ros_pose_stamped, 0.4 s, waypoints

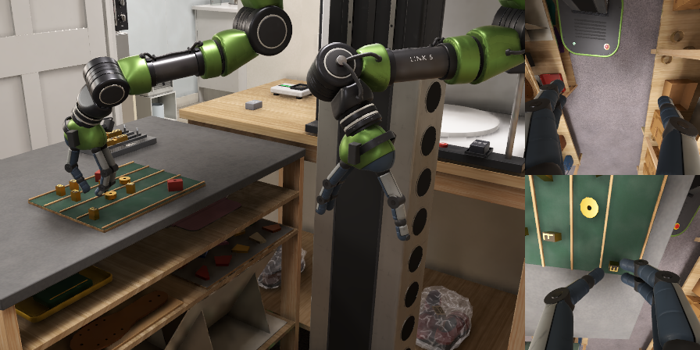R 366 -381 76, -3 5 -100, -38 92 5, 22, tips 0 -20 146, 12 19 146, -12 19 146. L 224 190 138, 0 0 -100, 0 100 0, 126, tips 0 75 145, 12 -74 147, -12 -74 147. Base. Camera 955 643 533, -69 -63 -36, -68 74 0
right_pose: {position: {x: 0.3663, y: -0.3807, z: 0.0758}, orientation: {x: 0.193, y: -0.981, z: -0.026, w: 0.012}}
right_gripper: {position: 0.0222}
right_thumb: {thumb_x: 0.0000, thumb_y: -0.0204, thumb_z: 0.1455}
right_index: {index_x: 0.0115, index_y: 0.0187, index_z: 0.1464}
right_middle: {middle_x: -0.0115, middle_y: 0.0191, middle_z: 0.1464}
left_pose: {position: {x: 0.2238, y: 0.1898, z: 0.1384}, orientation: {x: 0.002, y: 1.000, z: -0.001, w: 0.000}}
left_gripper: {position: 0.1261}
left_thumb: {thumb_x: 0.0000, thumb_y: 0.0752, thumb_z: 0.1454}
left_index: {index_x: 0.0115, index_y: -0.0741, index_z: 0.1465}
left_middle: {middle_x: -0.0115, middle_y: -0.0741, middle_z: 0.1465}
base: {forward: 0.0000, left: 0.0000, turn_left: 0.000}

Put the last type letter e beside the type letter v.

right_pose: {position: {x: 0.3719, y: -0.3733, z: 0.0438}, orientation: {x: 0.245, y: -0.969, z: -0.029, w: 0.008}}
right_gripper: {position: 0.0221}
right_thumb: {thumb_x: 0.0000, thumb_y: -0.0205, thumb_z: 0.1455}
right_index: {index_x: 0.0115, index_y: 0.0186, index_z: 0.1465}
right_middle: {middle_x: -0.0115, middle_y: 0.0193, middle_z: 0.1464}
left_pose: {position: {x: 0.2240, y: 0.1895, z: 0.1384}, orientation: {x: 0.002, y: 1.000, z: -0.001, w: 0.001}}
base: {forward: 0.0000, left: 0.0001, turn_left: 0.000}
